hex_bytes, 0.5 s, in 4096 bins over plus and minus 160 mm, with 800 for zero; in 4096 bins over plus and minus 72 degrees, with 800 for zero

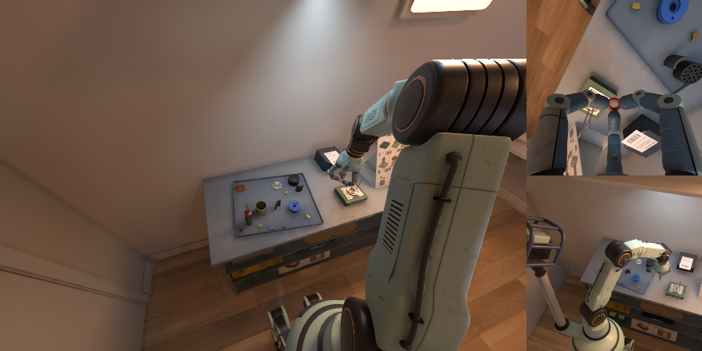R 325 561 479, 0 100 0, -40 0 92, 16, tips 0 -16 132, 14 8 132, -14 8 132. Base. Camera 1515, 0 74 67, 100 0 0

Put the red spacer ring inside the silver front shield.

34678A8FF7FF7FB8A5FE2800800800800800800800800800800800800
